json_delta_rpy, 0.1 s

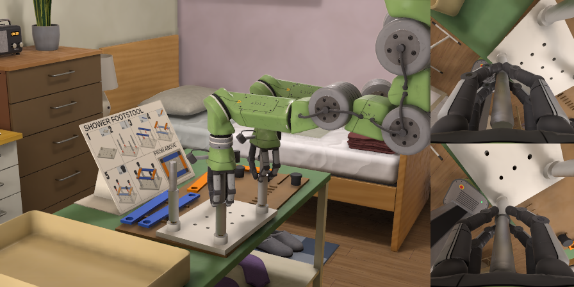R 442 -189 139, 0 0 -100, 68 -74 0, 10, tips 18 -13 146, 18 13 146, -18 12 146, -18 -8 147. L 510 47 143, -1 0 -100, 47 -88 0, 0, tips 19 6 146, 18 -6 146, -18 -10 146, -18 10 146. Base. Camera 141 1481 741, 25 -93 -29, -97 -26 1

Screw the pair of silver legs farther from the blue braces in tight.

{"right": {"position": {"x": -0.3, "y": 0.3, "z": -0.2}, "rotation": {"roll": 0.0, "pitch": 0.0, "yaw": -2.0}, "middle": {"middle_x": 0.0, "middle_y": -1.6, "middle_z": -0.4}}, "left": {"rotation": {"roll": 0.1, "pitch": -0.2, "yaw": -2.0}}}
